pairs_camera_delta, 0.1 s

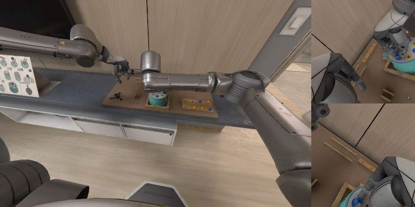R -18 -86 612, -1 69 73, 18 -71 68, 3, tips 16 36 135, 17 62 136, 7 48 71, -11 45 63. L -173 -133 568, 0 70 71, -64 54 -54, 19, tips 14 -26 134, 16 -75 135, 7 -47 80, -11 -43 72. Base. Head 9 45. Camera 480, 0 -70 -71

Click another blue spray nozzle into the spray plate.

R: position x=+0 y=+0 z=+0 grip=-3 thumb thumb_x=+1 thumb_y=+7 thumb_z=-2 index index_x=+1 index_y=-8 index_z=-3 middle middle_x=+0 middle_y=+0 middle_z=+0 ring ring_x=+0 ring_y=+0 ring_z=+0 | L: position x=+0 y=+0 z=+0 grip=-1 thumb thumb_x=+0 thumb_y=+0 thumb_z=+0 index index_x=+0 index_y=+0 index_z=+0 middle middle_x=+0 middle_y=+0 middle_z=+0 ring ring_x=+0 ring_y=+0 ring_z=+0 | base forward=+0 left=+0 turn_left=+0.0
